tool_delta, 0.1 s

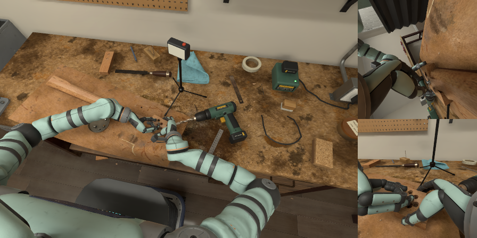R -106 724 332, -64 71 30, 42 0 91, 67, tips 12 -2 105, 17 78 106, 3 78 106. L -124 695 334, 77 50 39, -45 0 89, 10, tips 13 -23 104, 12 -56 105, 5 -36 62. Base. Camera 750, -3 89 45, 100 4 0

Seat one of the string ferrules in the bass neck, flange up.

R500500500501500500485t499525500i500481500m500491500 L498500499500500500501t500500500i500500500m500500500 B500500500
